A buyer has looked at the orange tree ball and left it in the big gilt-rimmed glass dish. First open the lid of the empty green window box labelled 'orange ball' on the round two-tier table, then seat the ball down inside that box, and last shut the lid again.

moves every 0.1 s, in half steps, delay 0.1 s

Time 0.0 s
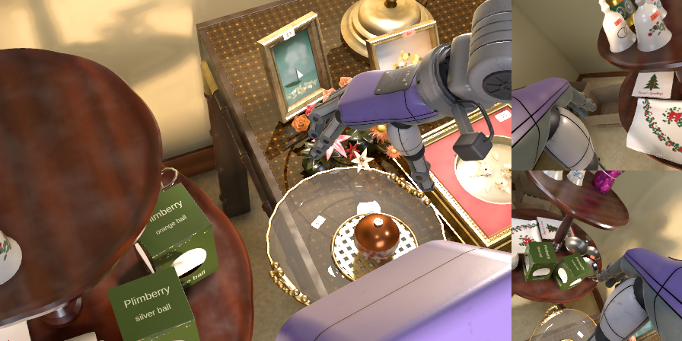C554 R522677380500600500410500544096t515488623i521606624m504606625r487607622e601676362 L436679308500600500590500457096t515512623i521394624m504394625r487393622e444651226

hold
Rm500498500
Ri498500500m500481499r500489501
Ri496500500m500456485r500458494
Ri495500500m502444462r502436467
Rm502457456r503447447
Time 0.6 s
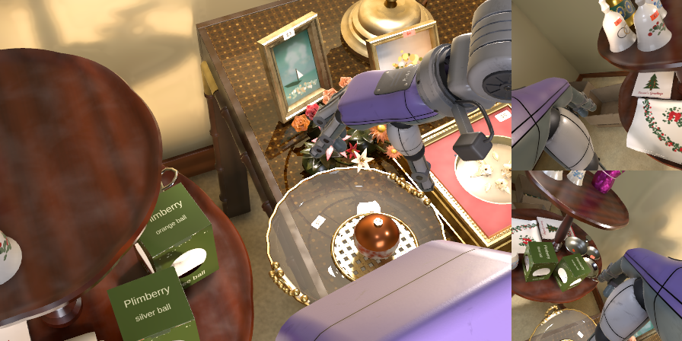C554 R522677380500600500410500544081t515488623i518606624m504563611r488565615e601676362 L436679308500600500590500457096t515512623i521394624m504394625r487393622e444651226

Ri498500500m502481467r502475456
Rr501496477
Rm500499493r500499493
Ri499499500m500500496r500500495
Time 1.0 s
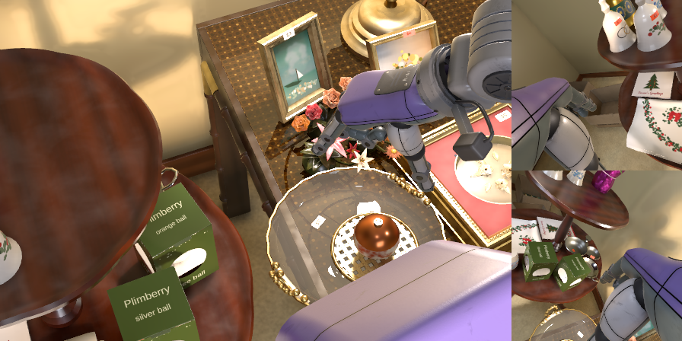C554 R522677380500600500410500544072t515488623i516605624m506544577r490539570e601676362 L436679308500600500590500457096t515512623i521394624m504394625r487393622e444651226

R490508501502502502500t500506501i499494501r500501496
R474522503505504507500t500511501i500489501
R455538507509508513500t500512501i500486501
R438552512510510517500t500513500i500487500
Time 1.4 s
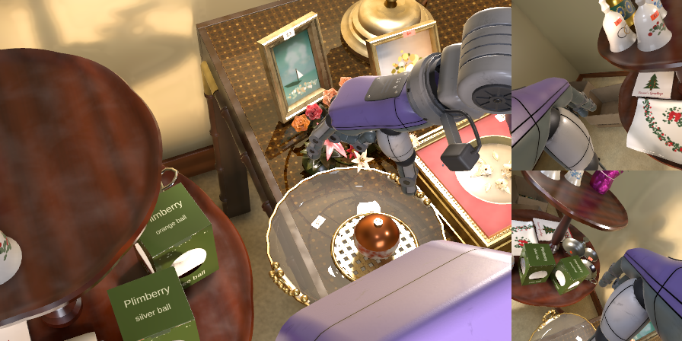C554 R517682381496600504412494546056t515498624i515594625m506544575r490540566e601677361 L436679308500600500590500457096t515512623i521394624m504394625r487393622e444651226

R428560512514512522500t500513500i500487500
R420566514516514524500t500513500i500488500
R418568513515516526500t500508500i500493500
R416570513515516526500t500510500i500491500m500500498r500500499
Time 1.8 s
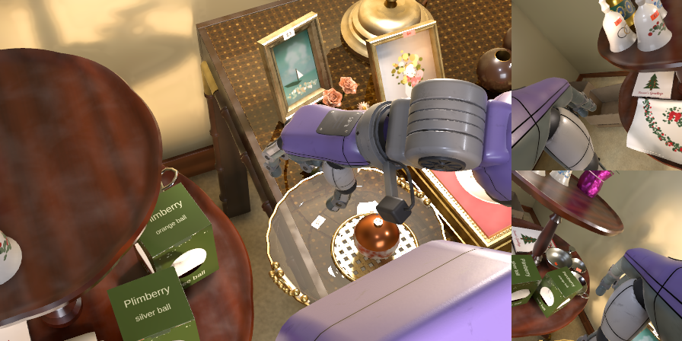C554 R500695385482597515419477553035t515512624i515579625m506544575r490540566e601678362 L436679308500600500590500457096t515512623i521394624m504394625r487393622e444651226

R425562510516514524500t500501500i500498500m500500499r500499500
R435552507516512524500t500503500i500497500r500500501
R441548508514510522500t500501500i500497500r500500501e456424532
R451540509510508515500t500514498i501485497m500500499r500501498e431364541
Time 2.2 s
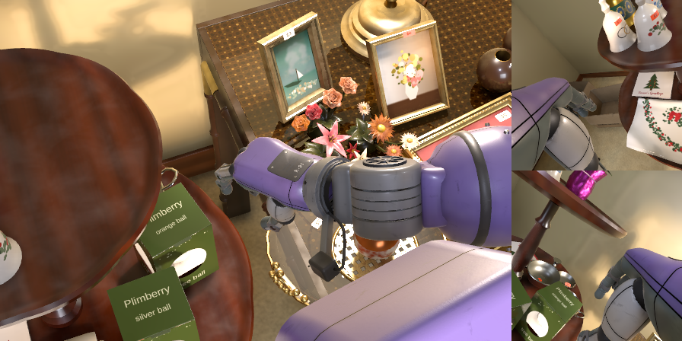C554 R486706388469591527429459557029t515516624i515576625m506544574r490540566e594668367 L436679308500600500590500457096t515512623i521394624m504394625r487393622e444651225

R457536509507506511500t500502500i499500500m500500501r500500499
R457534507503504506500i500504500
R453534507503502506500r500500501e406450512
R445540510505504509500r500500501e398480509
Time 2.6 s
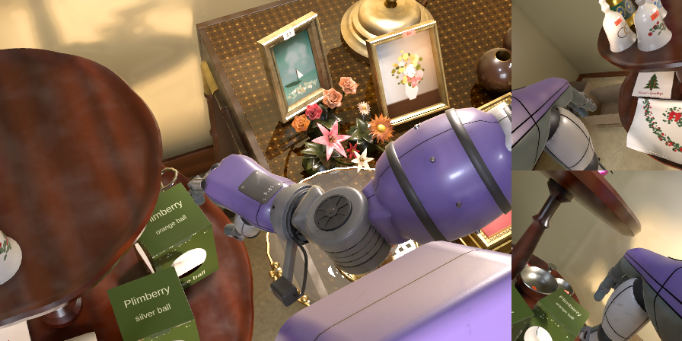C554 R476714390466588532433453557026t515519624i515575625m506544574r490540565e574645373 L436679308500600500590500457096t515512623i521394624m504394625r487393622e444651226

R439544510505506511500e393498505
R449538507503504508500
R465524504503502506500
R486510502
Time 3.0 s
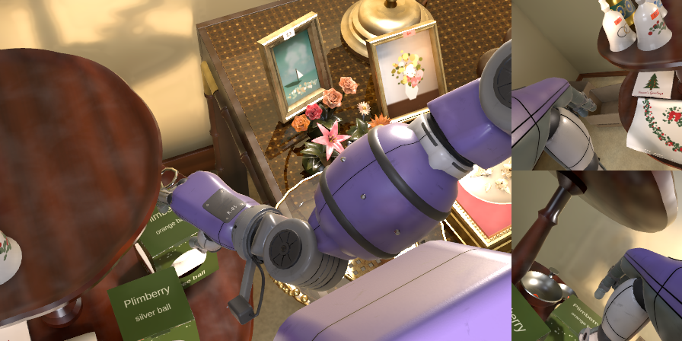C554 R466721392461585535437448558027t515518624i515576625m506544574r490540566e557646373 L435679308500600500590500457096t515512623i521394624m504394625r487393622e444651226

hold
R500500500
R500500500
R500504502
R500518504500502500500
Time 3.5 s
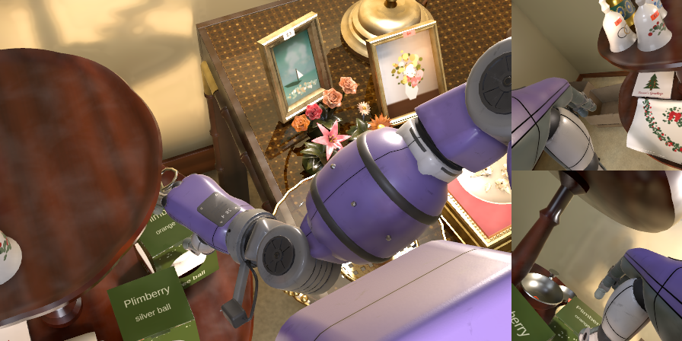C554 R465722392461585536438447557027t515518624i515576625m506544574r490540566e556646373 L436679308500600500590500457096t515512623i521394624m504394625r487393622e444651225

R497530506
R497534508
R495528510
R495516512
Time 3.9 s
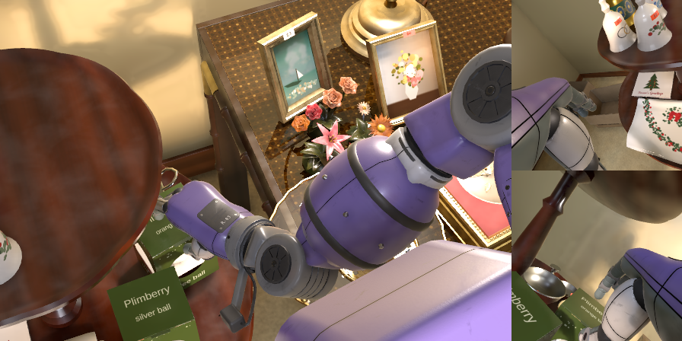C554 R465728394461585536438447558027t515518624i515576625m506544574r490540566e552650373 L436679308500600500590500457096t515512623i521394624m504394625r487393622e444651226

R493502511
R495488508
R498478504
R500476504
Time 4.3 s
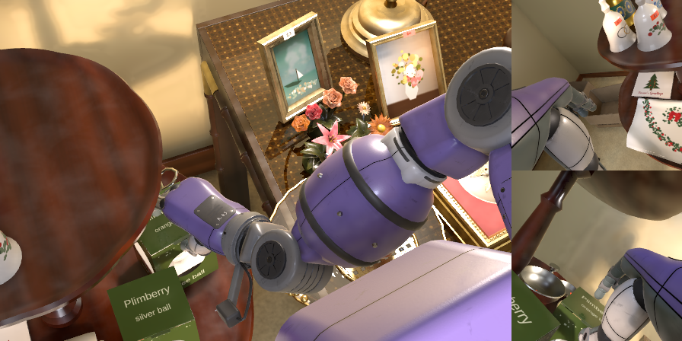C554 R463726395461585536438447558027t515518624i515576625m506544574r490540566e552649373 L436679308500600500590500457096t515512623i521394624m504394625r487393622e444651226

R497474510
R490470521502500502500
R484466535504500504500
R485464543504500504500
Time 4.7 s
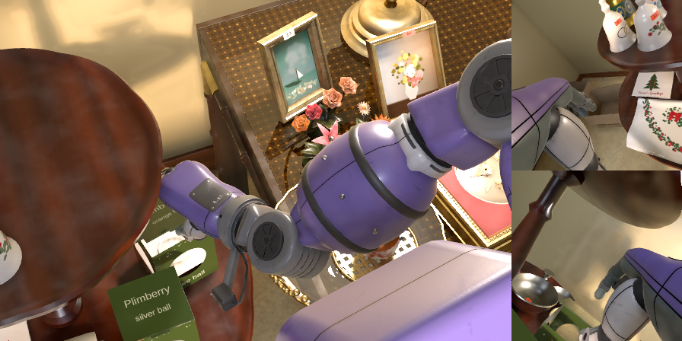C554 R462720399460584537439445557027t515518624i515576625m506544574r490540566e554647373 L436679308500600500590500457096t515512623i521394624m504394625r487393622e444651226

R487466547506500505500
R484472553506500505500
R484480555
R484486557502500502500
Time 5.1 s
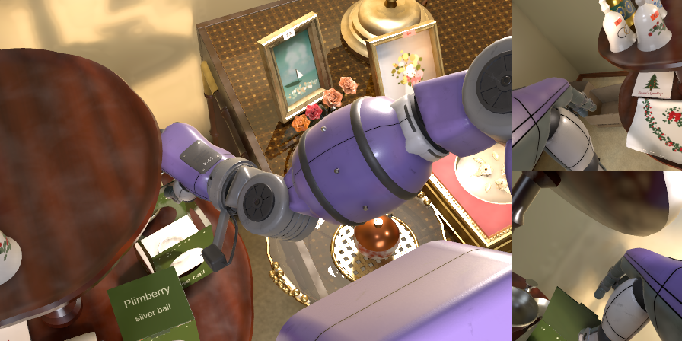C554 R459715410458582539440442556027t515518624i515576625m506544574r490540566e555646373 L436679308500600500590500457096t515512623i521394624m504394625r487393622e444651225

R484492555
R487498547
R492500533
R498500518e492500501
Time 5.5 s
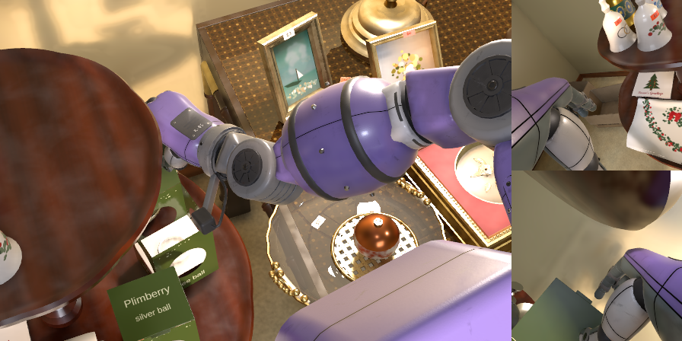C554 R456714420457581540440442555027t515518624i515576625m506544574r490540566e552647373 L436679308500600500590500457096t515512623i521394624m504394625r487393622e444651225

Re494496499
hold
hold
R517498510498502500500
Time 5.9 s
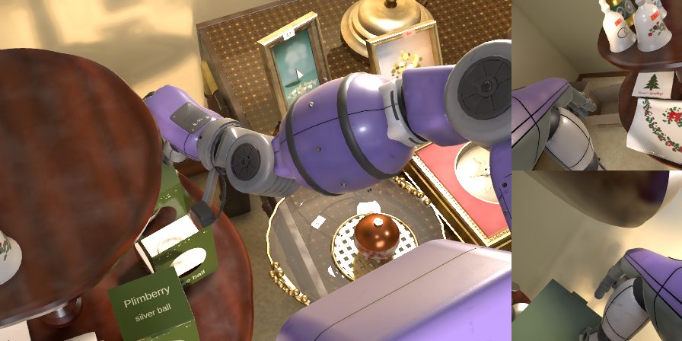C554 R456714421457581540441442555027t515518624i515576625m506544574r490540566e551647373 L436679308500600500590500457096t515512623i521394624m504394625r487393622e444651225

R538496520496506500500t500501500i500499500
R562498521494510495500t500505499i500497500m500500499r500500499
R579504514491512493500t500503500i500499500m500499500r500499500
R593510498485518490500t500504500i500497500r501500500
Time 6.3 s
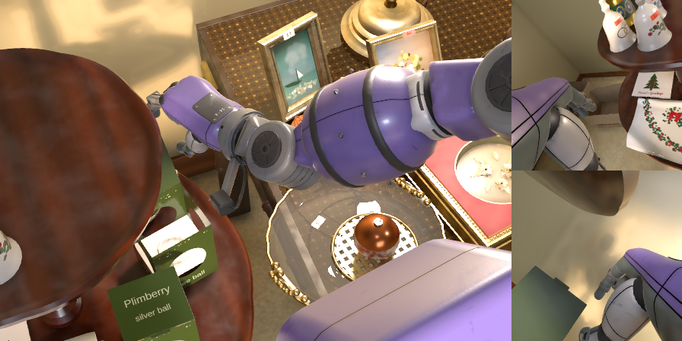C554 R468713424462584539443445561023t515521624i516574625m506544574r490540566e561646374 L436679308500600500590500457096t515512623i521394624m504394625r487393622e444651225

R599518480481522488500t501512498i501489498m500500498r500500498e575488496
R598522470481522488500t500502500i500497500m500501500r500501500e571496493
R602524469481522488500t500506499i500494499m500500499r500500499e579508490
R600524466481522486500t499497501i499503501m500500501r500500501e572506488
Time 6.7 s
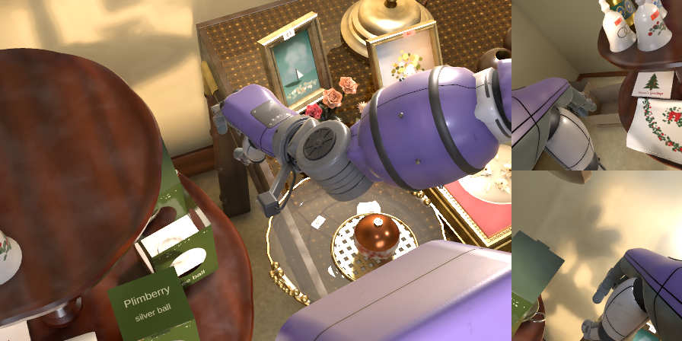C554 R489718419474591532450458576015t516526624i516569624m506544573r490541565e578645372 L436679308500600500590500457096t515512623i521394624m504394625r487393622e444651225

R594524466481522486500t500502500i500498500e550484485
R592526468481522486500t499498501i499503501m500500501r500500501e530456483
R596528472481522486500t500501501i500498501e516440482
R591530474485520488500t500505499i500496499e510444483
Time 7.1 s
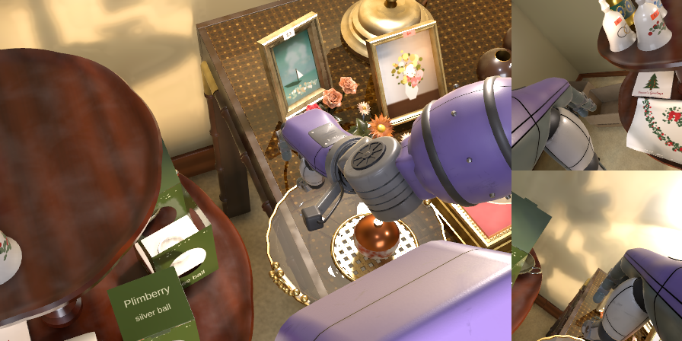C554 R511724410487597522461475588015t515526624i515569626m506543574r490540566e586639369 L436679308500600500590500457096t515512623i521394624m504394625r487393622e444651226

R587532473489516491500t502518495i502482495m500500498r500500498
R581534474491514491500t500501500i500499500m500500501r500500501
R573534478491512493500t500506499i500495499m500500499r500500499
R558530480491510493500t499490503i499508503m500500501r500500501
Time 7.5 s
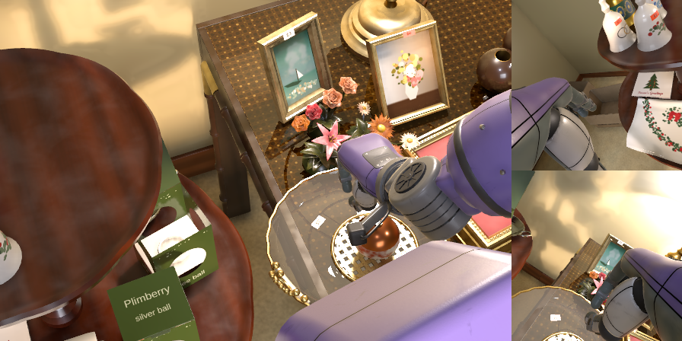C554 R526731405493598516468482593004t516534623i516562624m506543574r490540566e588633366 L436679308500600500590500457096t515512623i521394624m504394625r487393622e444651226

R542522486494506495500i499504501
R523512492496504498500
hold
R502500500
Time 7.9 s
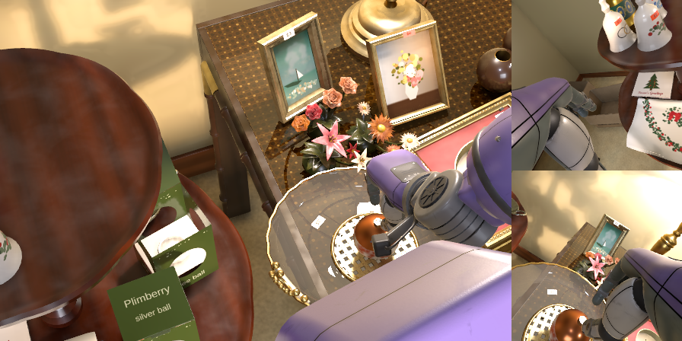C554 R531734402495599513470486594012t515528625i515566625m506543574r490540566e589632365 L436679308500600500590500457096t515512623i521394624m504394625r487393622e444651226

hold
Rt500501500i500499500
R500512504
R499522508500498498500t500502500
R499526508t500505499i500498500
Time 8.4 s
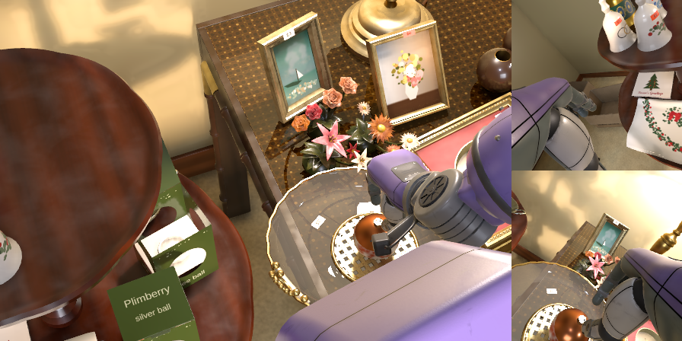C554 R531735403496599513470486594011t515528625i515565625m506543574r490540566e589634366 L436679308500600500590500457096t515512623i521394624m504394625r487393622e444651226

R497522506t500503500i500499500
R498518502t500503500
R500516500t500506499i500495499m500500498r500500498
Rt500501500i499500500m500500501r500500501
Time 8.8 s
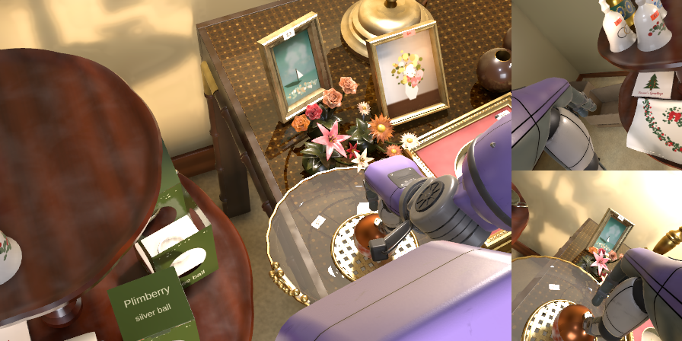C554 R531740404496599513469486594007t515532625i515564625m506543574r490540566e589639367 L436679308500600500590500457096t515512623i521394624m504394625r487393622e444651226

Rt500498500i500499500r500500501
R500500500r500500501
Rt500504500i501496500
Rt500505500i500496500
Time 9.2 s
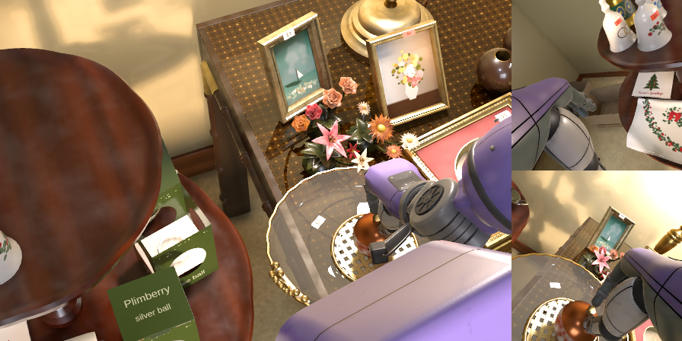C554 R531740404496599513469486594006t515532624i516562625m506543575r490540566e589639367 L436679308500600500590500457096t515512623i521394624m504394625r487393622e444651226

Ri500496500
Rt500504500i500496500
Rt500504500i501496500
Rt500504500i501496500
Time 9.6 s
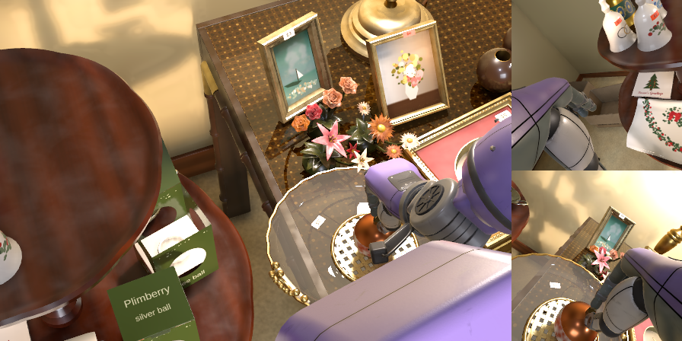C554 R531740404496599513469486594000t515537624i516558625m506543575r490540566e589639367 L436679308500600500590500457096t515512623i521394624m504394625r487393622e444651226

Rt500499500i501495500
Rt500502499i500498499
Rt501507498i501494498m500500498r500500498
Rt501510497m500500497r500500497
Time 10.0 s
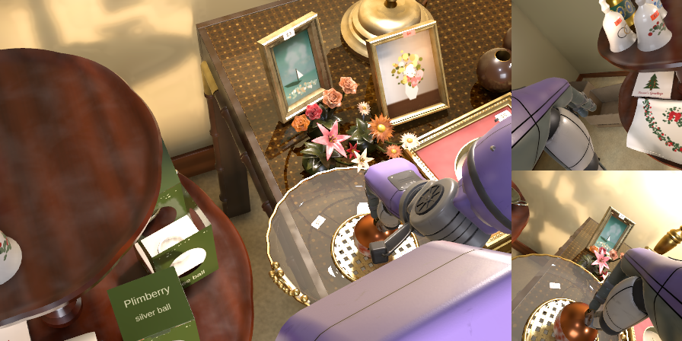C554 R531740404496599513469486594000t515538625i516556625m506543574r490540566e589639367 L436679308500600500590500457096t515512623i521394624m504394625r487393622e444651226

R500496500i501494498
R498486500i500493498m500500497r500500497
R496474502m500500497r500500497
R490462501m500500497e489462493
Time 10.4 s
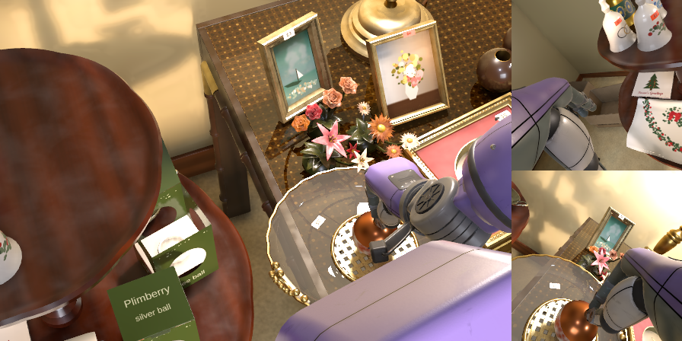C554 R531738404496599513469486594000t515543623i516554625m506543571r490540562e589636367 L436679308500600500590500457096t515512623i521394624m504394625r487393622e444651226

R488458499i501495498m500500497r500500497
R488460499m500500497
R490470501m500500497r500501498
hold
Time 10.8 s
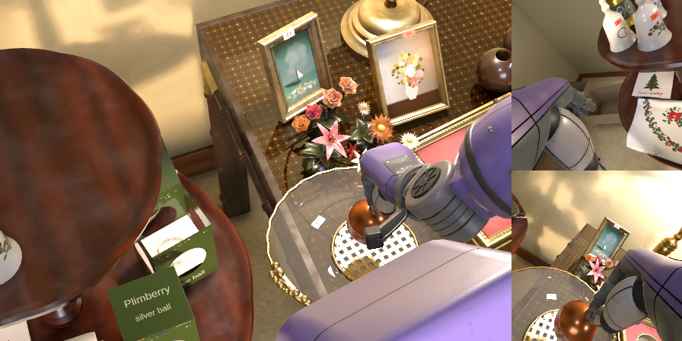C554 R529730404496599514469486594000t515543623i517554625m506543567r490541559e587629365 L436679308500600500590500457096t515512623i521394624m504394625r487393622e444651226

Rm500501498r500501499
R498500500
hold
R500500500
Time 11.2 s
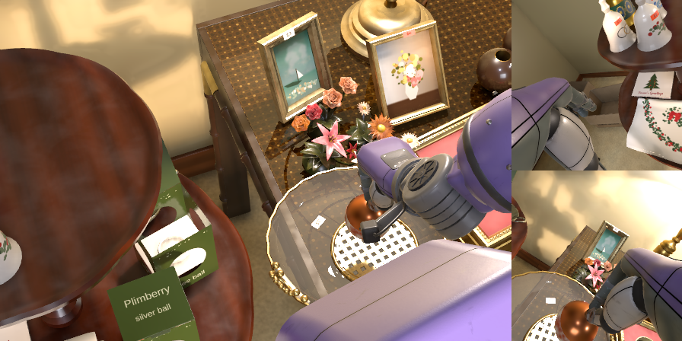C554 R528729404496599513469486594000t515542623i516554625m506544565r490542558e587629365 L436679308500600500590500457096t515512623i521394624m504394625r487393622e444651225

R494496499502496500500
R476484497504486502500
R458472494506476505500
R447464492505470507500
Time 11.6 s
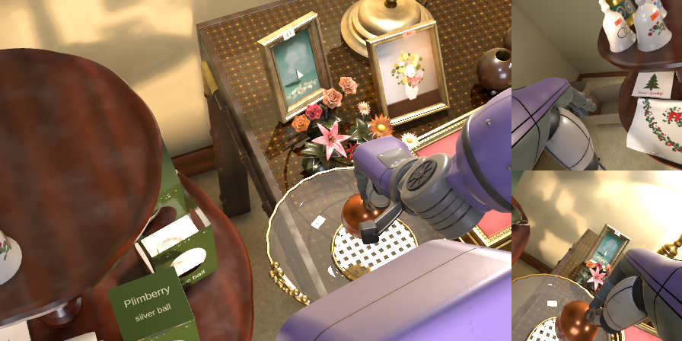C554 R525727404494599515463484592000t515542623i516554625m506544565r490542558e587628364 L436679308500600500590500457096t515512623i521394624m504394625r487393622e444651225

R438460493507466507500
R434458495507464509500
R436460493507464509500
R436460493507464509500e496496500
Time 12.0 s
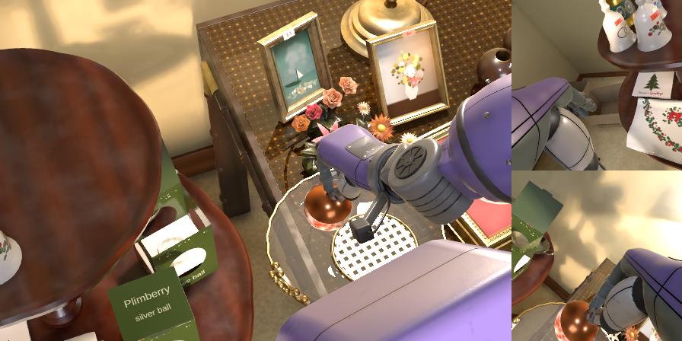C554 R510718402484597517441477577000t515542623i516554625m506544565r490542558e587627364 L436679308500600500590500457096t515512623i521394624m504394625r487393622e444651225

R438462493507464509500
R442468494507464507500
R440472496507466509500
R436478495507470507500
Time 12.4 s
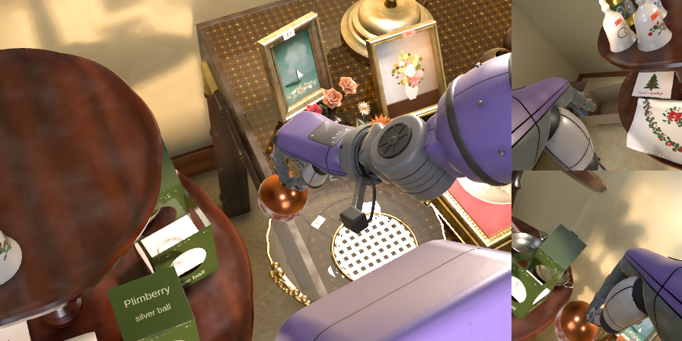C554 R497711401475595517425469558000t515542623i516554625m506544565r490542558e586628365 L436679308500600500590500457096t515512623i521394624m504394625r487393622e444651225

R430486495505472507500
R422494494505472507500
R430500497505476507500
R444502498503480506500
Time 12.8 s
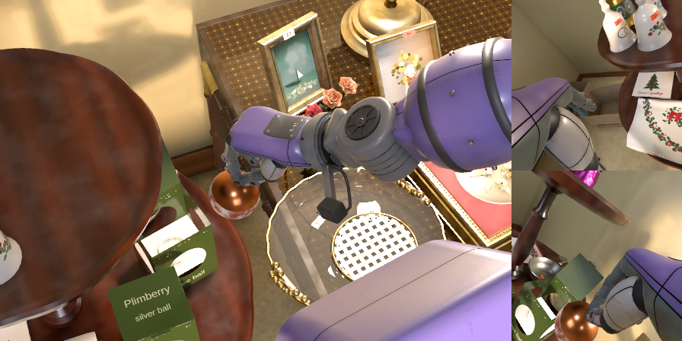C554 R482709400468593516416464541000t515542623i516554625m506544565r490542558e579633369 L436679308500600500590500457096t515512623i521394624m504394625r487393622e444651226

R464500498502488504500
R484500498
hold
hold
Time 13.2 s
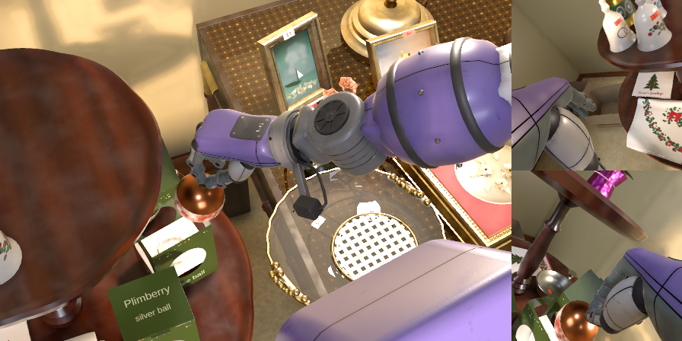C554 R477709400466593515415463536000t515542623i516554625m506544565r490542558e576636370 L436679308500600500590500457096t515512623i521394624m504394625r487393622e444651225

hold
R482504500
R462510498
R452520497500500498500
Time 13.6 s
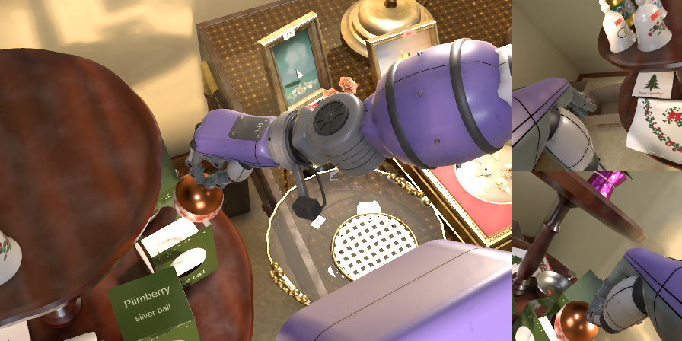C554 R474709400465593515415463536000t515542623i516554625m506544565r490542558e573637371 L436679308500600500590500457096t515512623i521394624m504394625r487393622e444651225

R452526499500498498500
R464536500499498494500
R476546499497500490500
R482552500493500487500
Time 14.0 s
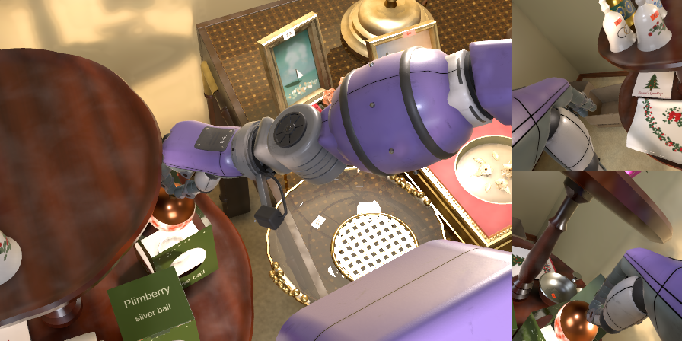C554 R466716400469594514413466536000t515542623i516554625m506544565r490542558e562639372 L436679308500600500590500457096t515512623i521394624m504394625r487393622e444651225

R486554502492500485500
R492544503494500485500
R496536504497500488500
R498528502
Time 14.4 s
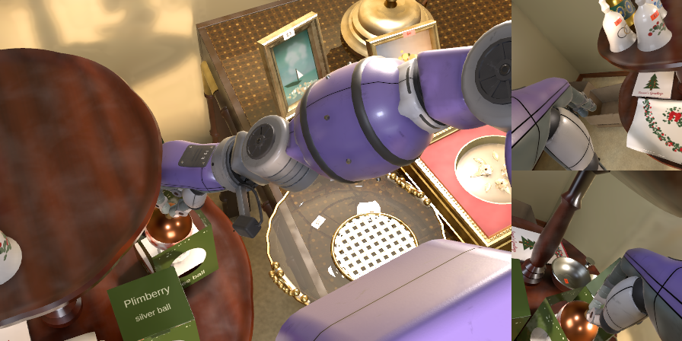C554 R463726400479597509410477537000t515542623i516554625m506544565r490542558e551639371 L436679308500600500590500457096t515512623i521394624m504394625r487393622e444651226

R500522502
R500510500
R500504500t500504499i500496499r500501499
Rt500501500i500499500r500501500
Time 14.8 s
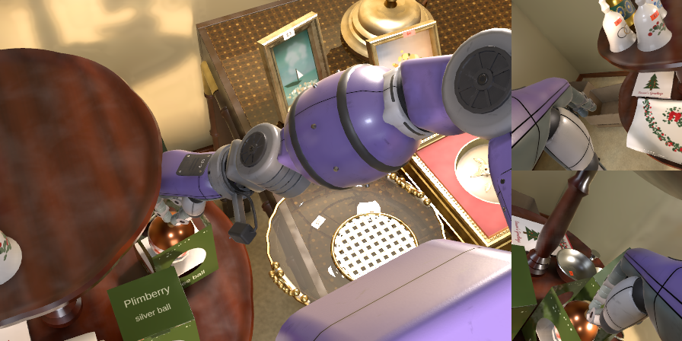C554 R463730400480598509410479537000t515542623i516554625m506544565r490542558e550642372 L436679308500600500590500457096t515512623i521394624m504394625r487393622e444651225

Rt500499500i500501500r500499500
Rt500499500r500499501
Rt500498500i500502500
Rt501497500i500503500
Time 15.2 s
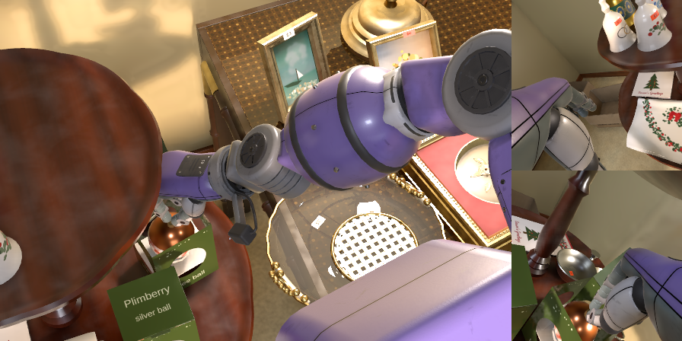C554 R463730401480598509410479537000t515541624i516556625m506544565r490541558e550642372 L436679308500600500590500457096t515512623i521394624m504394625r487393622e444651225

Rt500493500i499506500m500500501r500500501
Rt500490500i499508500m500501503r500499504
Rt500491500i499507500m500501504r500499506
Rm500499507r500499506
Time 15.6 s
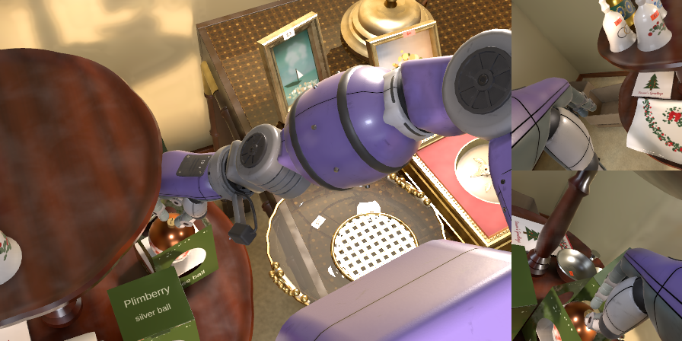C554 R463730401480598509410479537008t515532624i516563625m506545568r490540562e550642372 L436679308500600500590500457096t515512623i521394624m504394625r487393622e444651225

Rt500497500m500498505
Rm500499504r500500502
Rt500499501
Rt500499501m500500502
hold
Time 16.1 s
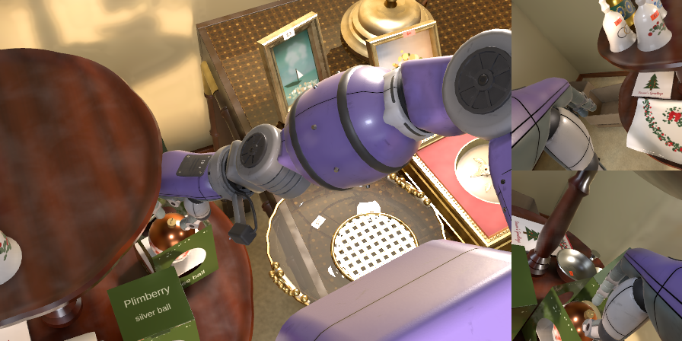C554 R463730401480598509410479537011t515528625i515565625m507543574r490540566e550642372 L436679308500600500590500457096t515512623i521394624m504394625r487393622e444651225

hold
R502482502t500497500i500503500
R503466506498502500500
R512456519487504507500t500492500i500508500
R522456537475508511500t500498500i499502500
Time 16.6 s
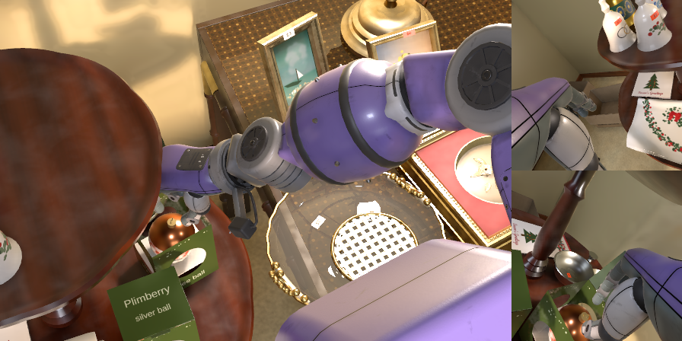C554 R464724402479598506411478539016t515525625i515569625m507543574r490540566e552638371 L436679308500600500590500457096t515512623i521394624m504394625r487393622e444651226

R531454552468510515500t500494500i499506500
R531454554468510517500t500498500i500502500
R526462555468510517500t500495500i500505500e523516507
R516472558472508513500e503524506
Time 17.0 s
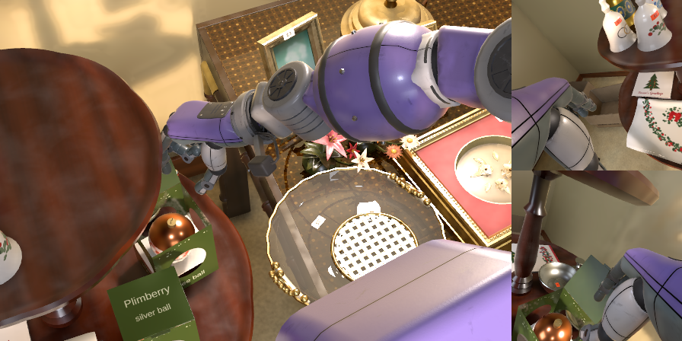C554 R470716411468594488416478549023t515521625i515573625m507543574r490540566e558638372 L436679308500600500590500457096t515512623i521394624m504394625r487393622e444651225

R499490564479506510500i500502500
R483504563485506506500
R472518537491504505500
R467522509
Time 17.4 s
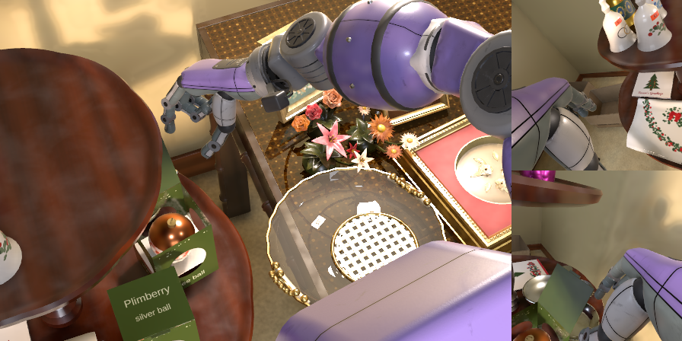C554 R467715423461589476420480556027t515518625i515576625m507543574r490540566e550646373 L436679308500600500590500457096t515512623i521394624m504394625r487393622e444651226

R471522489
R476518483
R485510486
hold
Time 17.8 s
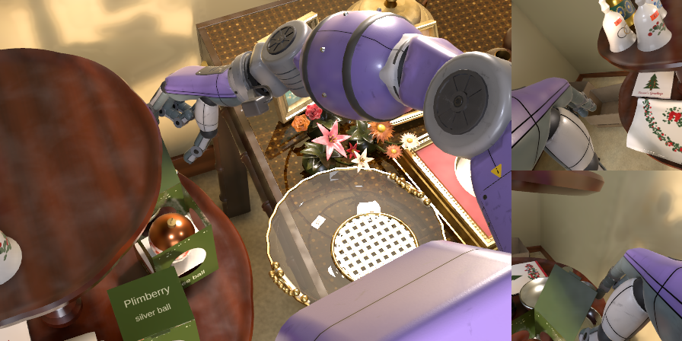C554 R463718421461589476420480556027t515518625i515576625m507543574r490540566e546649372 L436679308500600500590500457096t515512623i521394624m504394625r487393622e444651226

hold
hold
R503496486
R509490469
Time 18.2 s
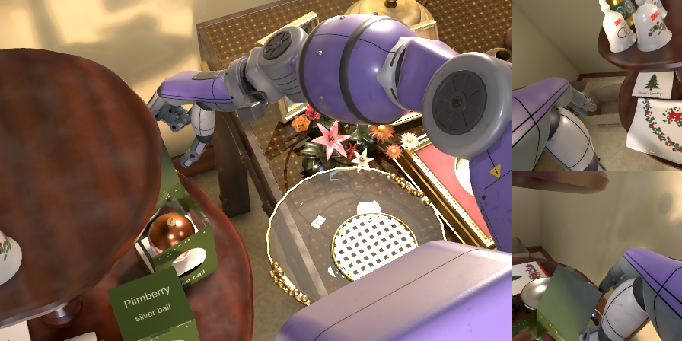C554 R463718420461589476420480556027t515518625i515576625m507543574r490540566e548648372 L435679308500600500590500457096t515512623i521394624m504394625r487393622e444651226

R519484458
R523486450
R528494443504500498500
R531504437511502495500
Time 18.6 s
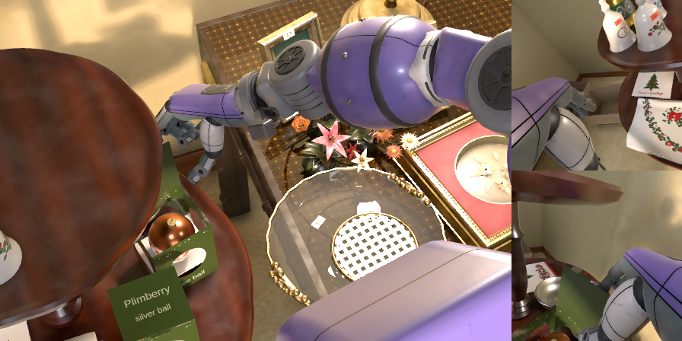C554 R468716408461590479420478556027t515518625i515576625m507543574r490540566e559641373 L436679308500600500590500457096t515512623i521394624m504394625r487393622e444651226

R531518437517504492500
R528530441521504490500
R522540448521504488500
R517542458521506488500
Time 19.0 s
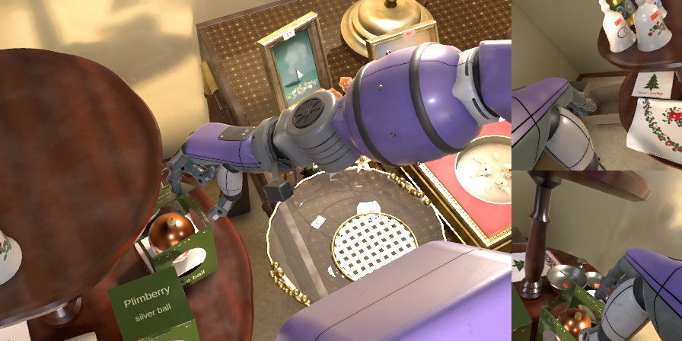C554 R473721398466594492421476556027t515518625i515576625m507543574r490540566e568641372 L436679308500600500590500457096t515512623i521394624m504394625r487393622e444651226

R509540469519504490500
R504532482515504494500
R503526490509502495500
R503520494
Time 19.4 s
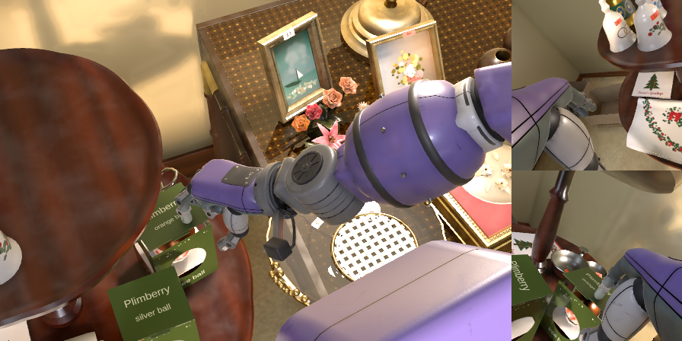C554 R475729393472596503421475556027t515518625i515576625m507543574r490540566e568645373 L436679308500600500590500457096t515512623i521394624m504394625r487393622e444651226

R502512498
R502506500
hold
hold
R502484500t500499500i500501500e502480496
